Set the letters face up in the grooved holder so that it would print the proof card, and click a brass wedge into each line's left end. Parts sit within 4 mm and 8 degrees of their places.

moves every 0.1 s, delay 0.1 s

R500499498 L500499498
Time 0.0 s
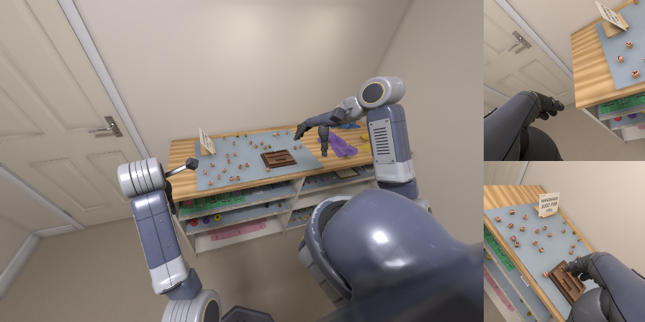C542 R562582361500600500443500582096t515488623i521606624m504606625r487607622l472604602e600588296 L442608324500600500557500418096t515512623i521394624m504394625r487393622l472396602e478612253 E466541

Lm500502500
Li498500500m500519499r500511501l500502501
Li496500500m500544485r500542494l502524507
Li495500500m501554462r502563467l506554496
Lm502539457r503549448l507560468
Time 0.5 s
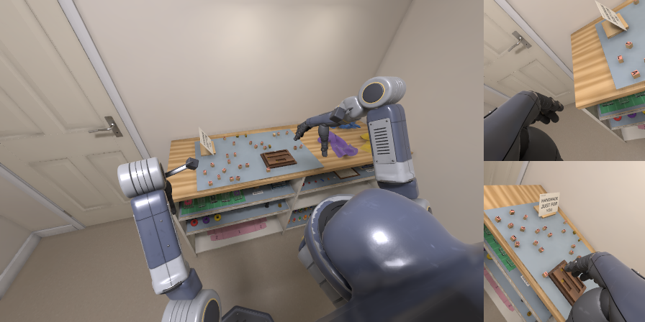C542 R562582361500600500443500582096t515488623i521606624m504606625r487607622l472604602e600588296 L442608324500600500557500418096t515512623i520394624m504407625r487401622l472398604e478612253 E466541

Li498500500m502516470l505537455
Lm501504488l501510466
Lm500501494l500500486
Lm500500496r500500498l500498495
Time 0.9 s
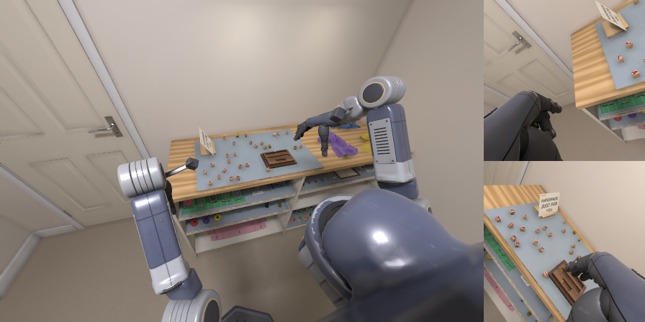C542 R562582361500600500443500582096t515488623i521606624m504606625r487607622l472604602e600588296 L442608324500600500557500418072t515512623i515395624m506456579r490460571l479462566e478612253 E466541

Rm500498500 Lm500500497r500499496l500499497
Ri498500500m500481499r500489501l500498501
Ri496500500m500456485r500458494l502476507 Lr500500498
Ri495500500m502446462r502437467l506446496 Lr500500499
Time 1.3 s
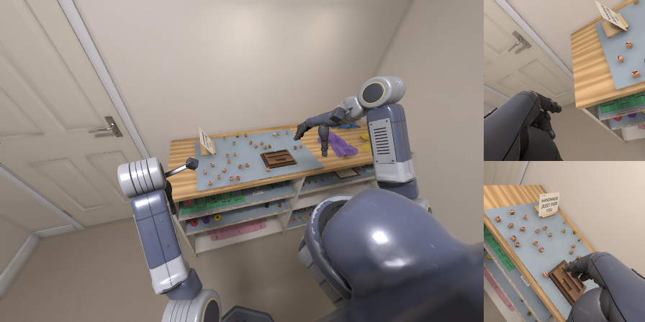C542 R562582361500600500443500582096t515488623i521606624m504604625r487606622l472604602e600588296 L442608324500600500557500418072t515512623i515394624m506456575r490460568l478461560e478612253 E466541

Rm502460457r503451448l507440468
Ri498500500m502484470l505463455
Rl501490466
Rm500499494l500500486
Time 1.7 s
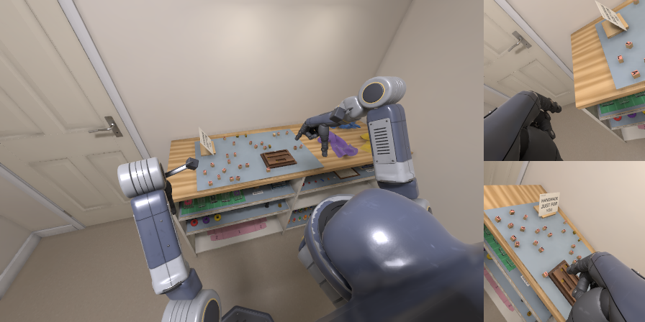C542 R562582361500600500443500582071t515488623i516604624m506544581r490540574l479538576e600588296 L442608324500600500557500418072t515512623i515394624m506456575r490460566l478461560e478612253 E466541

Rm500500496r500500498l500502495
Rr500501496l500501497 B501498499
B505493497
Rr500500498 B510487493
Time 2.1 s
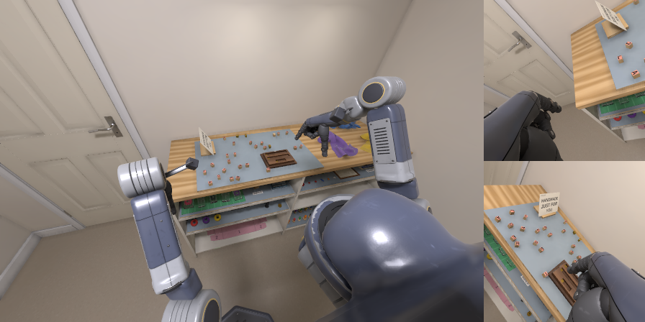C542 R562582361500600500443500582072t515488623i515606624m506544575r490540569l479539561e600588297 L442608324500600500557500418072t515512623i515394624m506456575r490460566l478461560e478612253 E466541

Rr500500499 B515480490
B519473487
B523467484
B527463481
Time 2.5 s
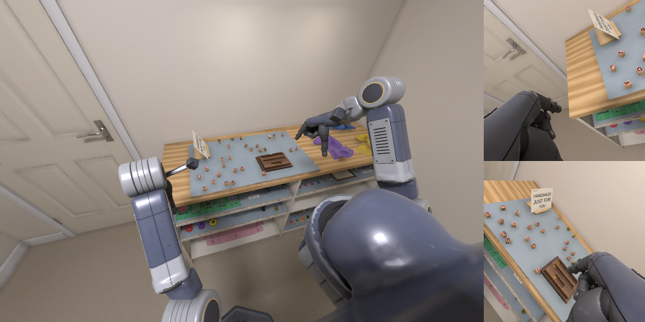C542 R562582362500600500443500582072t515488623i515606624m506544575r490540566l478539560e602589299 L442608324500600500557500418072t515512623i515394624m506456575r490460566l478461560e479612256 E466541

B531458478
B533454476
B535450475
B537447474
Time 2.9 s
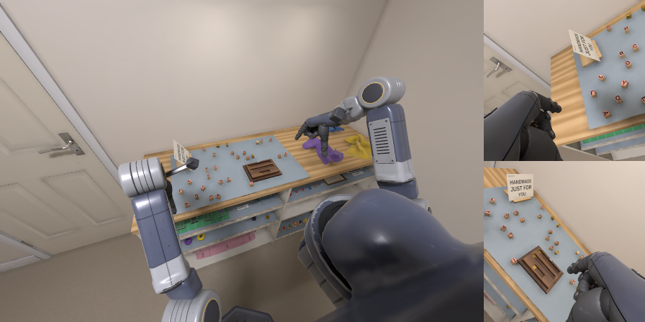C542 R562582362500600500443500582072t515488623i515606624m506544575r490540566l478539560e600589297 L442608324500600500557500418072t515512623i515394624m506456575r490460566l478461560e478612253 E466541

B539445472
L500500499 B539444472
B539444472
B539445472
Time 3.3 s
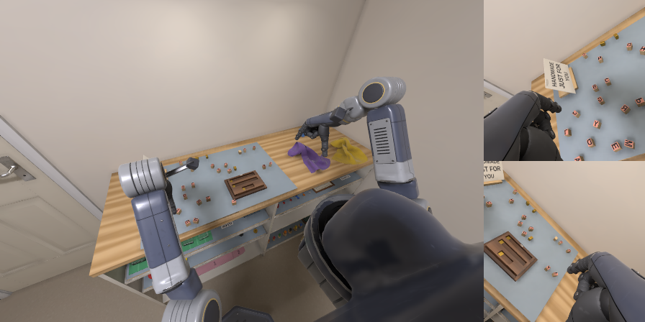C542 R562582361500600500443500582072t515488623i515606624m506544575r490540566l478539560e600588296 L442608324500600500557500418072t515512623i515394624m506456575r490460566l478461560e478612253 E466541

B539446472
B537448473
B535451475
B532454477
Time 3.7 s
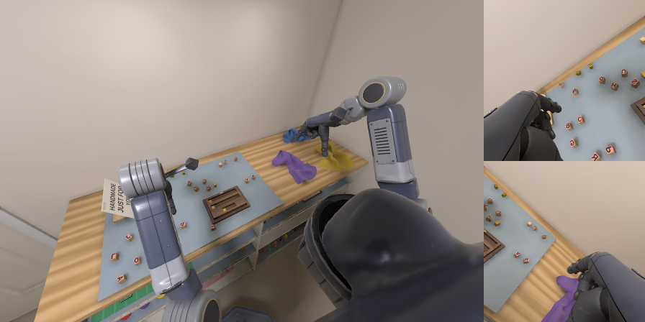C542 R562582361500600500443500582072t515488623i515606624m506544575r490540566l478539560e600588296 L442608323500600500557500418072t515512623i515394624m506456575r490460566l478461560e478612252 E466541

B530458479
B526464482
B522469484
B518475487
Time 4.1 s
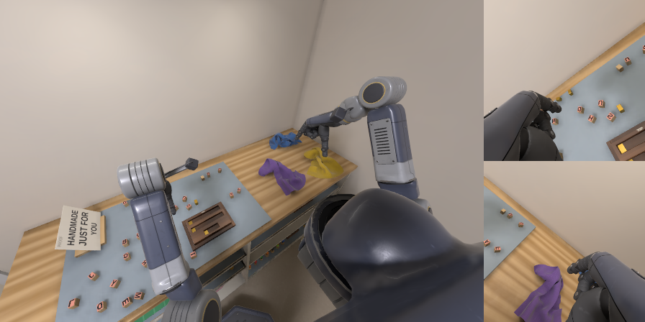C542 R562582361500600499443500582072t515488623i515606624m506544575r490540566l478539560e600588295 L442608323500600499557500418072t515512623i515394624m506456575r490460566l478461560e477612252 E466541

B514481491
B509488494
B504494497
hold
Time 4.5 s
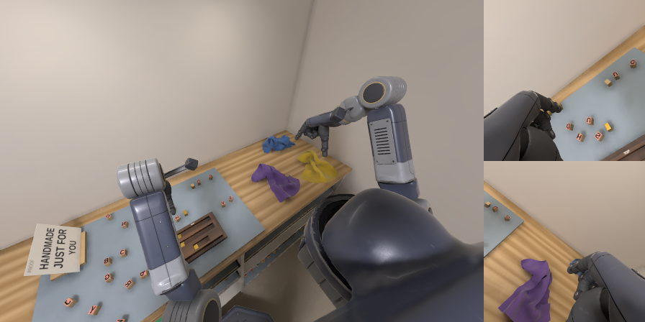C542 R561582361500600499443500582072t515488623i515606624m506544575r490540566l478539560e600588295 L441608323500600499557500418072t515512623i515394624m506456575r490460566l478461560e477612252 E466541

hold
L500499498
hold
hold
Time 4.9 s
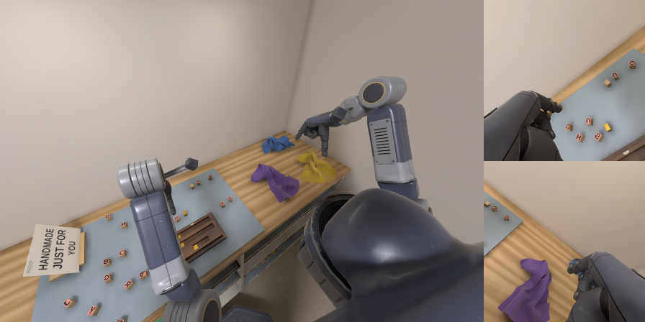C542 R562582361500600500443500582072t515488623i515606624m506544575r490540566l478539560e600588297 L442608324500600500557500418072t515512623i515394624m506456575r490460566l478461560e478612253 E466541

R500500500
hold
hold
hold
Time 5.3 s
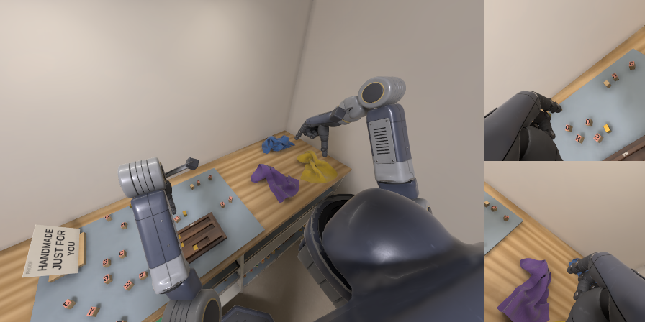C542 R562582361500600500443500582072t515488623i515606624m506544575r490540566l478539560e600588296 L442608324500600500557500418072t515512623i515394624m506456575r490460566l478461560e478612253 E466541

hold
E512505
E539515
E571527
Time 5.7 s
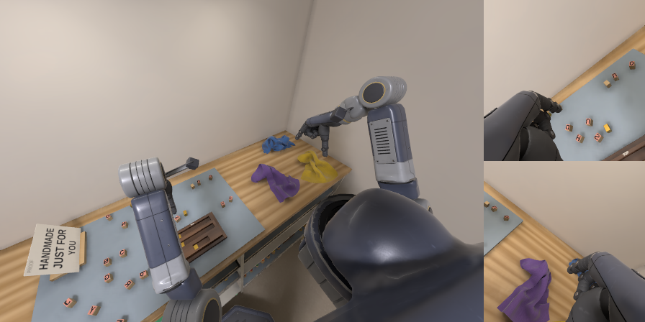C542 R563582361500600500444500583072t515488623i515606624m506544575r490540566l478539560e601588296 L443608324500600500556500417072t515512623i515394624m506456575r490460566l478461560e478612253 E466542

E597536
E606539
E595535
E565525
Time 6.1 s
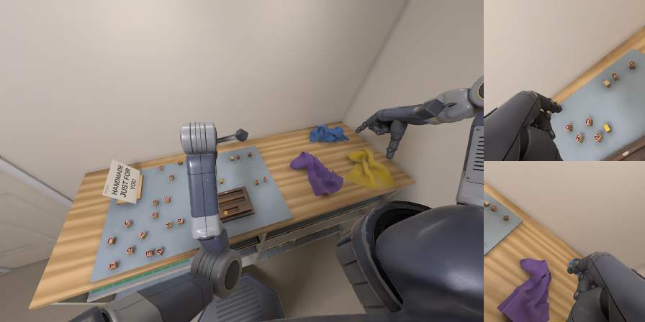C550 R608578332500600500477500597072t515488623i515606624m506544575r490540566l478539560e620585258 L482604341500600500523500403072t515512623i515394624m506456575r490460566l478461560e490608262 E487549

hold
hold
hold
hold
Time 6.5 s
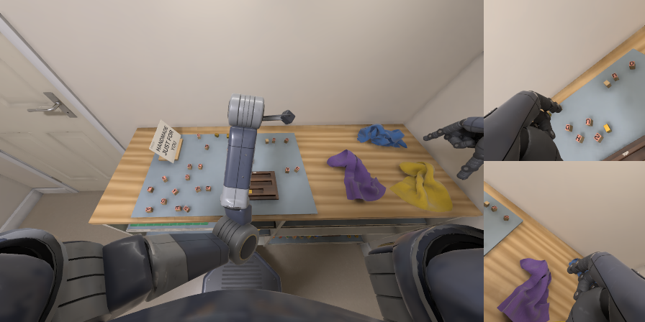C555 R628577308500600500499500600072t515488623i515606624m506544575r490540566l478539560e624583233 L508602344500600500501500400072t515512623i515394624m506456575r490460566l478461560e498606265 E500554

hold
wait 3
L497498500
L495496502501500499500
L492495504502500499500e495501507
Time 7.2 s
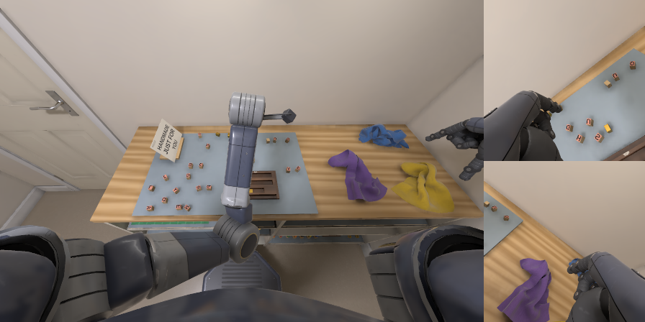C555 R629576307500600500499500600072t515488623i515606624m506544575r490540566l478539560e624583232 L508602344500600500501500400072t515512623i515394624m506456575r490460566l478461560e498606266 E500554

L489493505502500499500e493502510
L486491506502500499500e492501511
L484489508503500499500e491500512
L481489509504501499500e489501514
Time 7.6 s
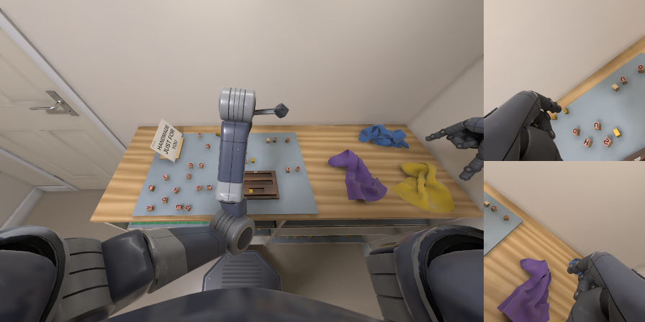C555 R629577307500600500499500600072t515488623i515606624m506544575r490540566l478539560e624583232 L503599347501600503501503400072t515512623i515394624m506456575r490460566l478461560e495607269 E500554

L479487509505501499500e487502515
L476485509505501499500e484502517
L475483509506501499500e482501518
L475480509507500498500e480501519
